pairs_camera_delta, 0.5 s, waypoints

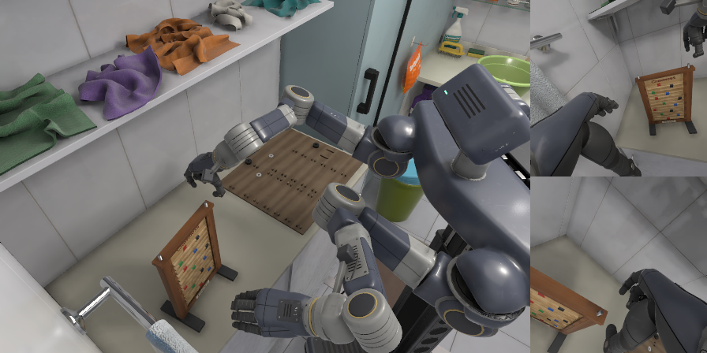R -162 37 929, -4 71 70, -87 -37 32, 36, tips 16 13 113, 15 84 120, 6 44 75, -10 40 66, -21 39 60. L 6 254 671, -19 42 89, 97 23 10, 96, tips 15 12 123, 21 -106 124, 4 -106 125, -13 -107 122, -28 -104 102. Base. Camera 1852, 0 -71 -70

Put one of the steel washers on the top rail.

R: position x=+61 y=-68 z=+145 rotation rx=+0.2 ry=+0.5 rz=-0.5 grip=-15 thumb thumb_x=+1 thumb_y=+11 thumb_z=-7 index index_x=+2 index_y=-13 index_z=-13 middle middle_x=+1 middle_y=+0 middle_z=+0 ring ring_x=+0 ring_y=+0 ring_z=+1 little little_x=-1 little_y=+0 little_z=+0 | L: position x=+0 y=+0 z=+0 | base forward=+0 left=+0 turn_left=+0.0
